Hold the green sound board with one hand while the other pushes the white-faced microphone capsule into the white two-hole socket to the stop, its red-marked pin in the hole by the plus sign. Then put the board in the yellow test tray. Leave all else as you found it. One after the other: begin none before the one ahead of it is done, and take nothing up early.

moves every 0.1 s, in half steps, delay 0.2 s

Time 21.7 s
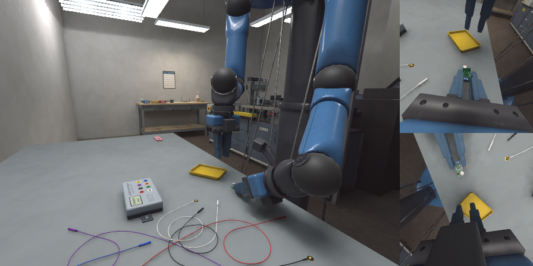C511 R518548393500600499409500458019e539492471 L529564372462552577590500544019e591492382

R506510485502500500481
R512522467
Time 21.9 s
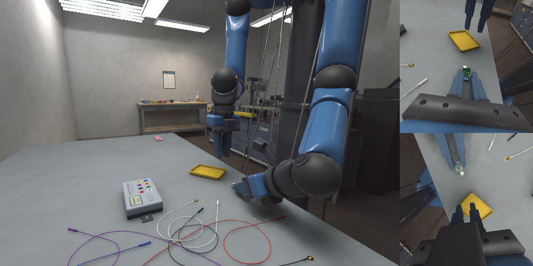C511 R518548393500600500409500458019e539492471 L529564372463552577590500544019e591492382

R518532450
R523540438
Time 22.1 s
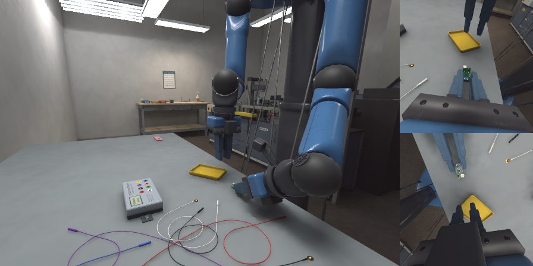C511 R519550391500600500409500458019e539491469 L529564372463552577590500544019e591492382

R522542446
R516536462
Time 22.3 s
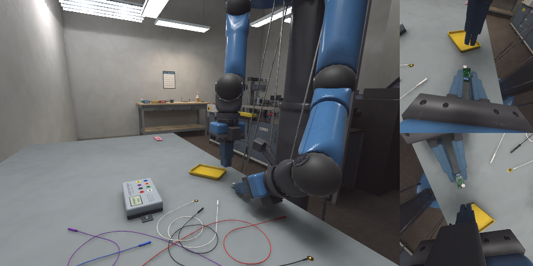C511 R522555383500600501409500458000e538489460 L529564372463552577590500544019e591492382

R508526479
R503518492
